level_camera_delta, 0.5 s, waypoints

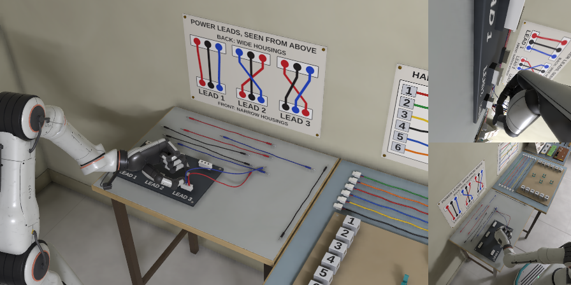R -151 1193 1258, 82 36 -44, 48 -4 87, 0, tips 24 55 155, 26 74 158, 9 64 89, -14 61 80, -31 59 73. Base. Camera 2030, -4 64 77, 100 6 0

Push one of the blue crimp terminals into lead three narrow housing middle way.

R499506499500500500501t505524485i505478484m500500499r500500500l501500500 B500500500
